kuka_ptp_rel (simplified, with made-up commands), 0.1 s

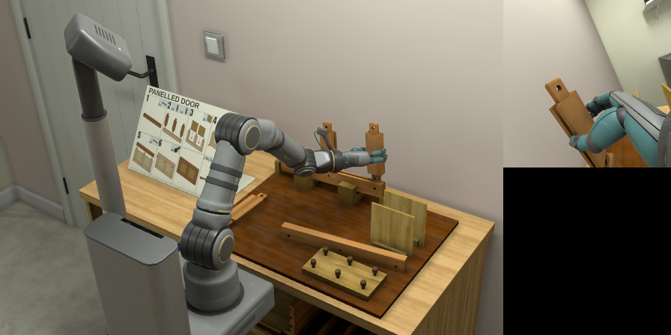R joints -7 31 -9 107 55 -48 45, 641 -114 204, 96 -4 -26, -1 -100 10, 37, tips 13 14 104, 20 64 105, 5 64 105. Torso joints 574. Base. Camera -887 -927 1269, 65 53 -54, 60 -80 -6

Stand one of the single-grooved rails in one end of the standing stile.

PTP_REL {A1 -0.04, A2 0.39, A3 0.08, A4 -0.01, A5 -0.12, A6 -0.28, A7 0.34}
GRIP(22.5)
